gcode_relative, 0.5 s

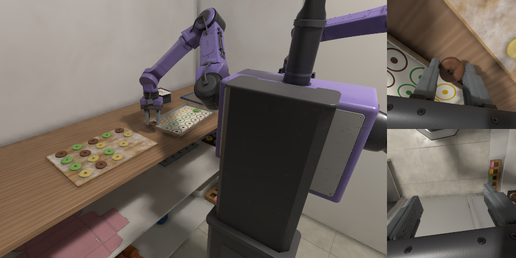R 355 56 267, 0 0 -100, 0 100 0, 94. L 147 604 65, 0 0 -100, -50 87 0, 38. Base. Camera -547 -98 534, 74 50 -46, 57 -82 2

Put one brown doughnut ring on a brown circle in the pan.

T2 G91 G1 X118.0 Y-25.8 Z0.7 A0.0 B0.2 C-8.8 S36.4
